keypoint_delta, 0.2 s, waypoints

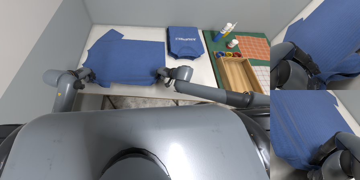R 174 584 318, 0 100 0, -54 0 84, 1, tips 16 39 123, 24 57 124, 6 58 124, -13 54 122. L -282 529 278, 1 100 0, -26 0 -96, 0, tips 16 -44 121, 25 -58 124, 6 -58 123, -13 -54 121. Base. Head -3 69. Camera 630, 0 93 36, 100 0 0

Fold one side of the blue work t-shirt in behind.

R500494515494500501507500498t505531484i498480491m500491496r500499500 L505474544501500500498500501t505474486i498519492m500509496r500499500 B500500500
